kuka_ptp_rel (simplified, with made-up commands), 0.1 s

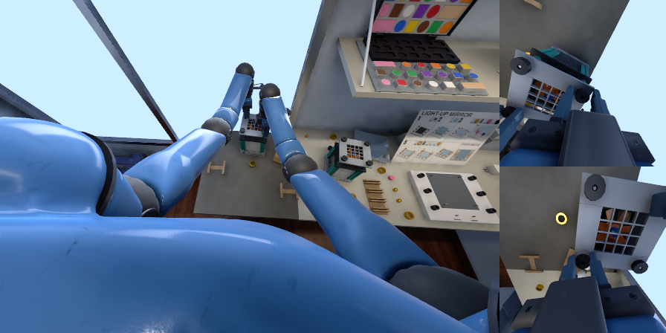R joints -30 49 51 0 -100 -86, 613 91 210, -1 0 -100, 90 43 -1, 27. L joints 0 52 44 0 -96 116, 708 215 209, 0 0 -100, 90 43 0, 35. Torso joints 766. Base. Camera 91 17 871, 43 12 -89, 28 -96 0

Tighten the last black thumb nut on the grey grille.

R: GRIP(19.1)
L: GRIP(18.3)
